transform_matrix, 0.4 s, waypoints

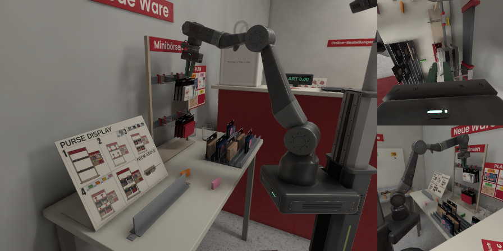R 513 -415 452, 18 -7 -98, 82 -53 19, 14. Base. Camera 534 813 524, -2 -96 -29, -100 2 1
matrix: 0.537 0.823 0.183 0.513 0.843 -0.534 -0.070 -0.415 0.040 0.192 -0.981 0.452; gripper: 0.014
base: 0.000 0.000 0.000

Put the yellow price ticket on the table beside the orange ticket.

matrix: 0.676 0.654 0.340 0.518 0.704 -0.709 -0.037 -0.383 0.216 0.264 -0.940 0.454; gripper: 0.063
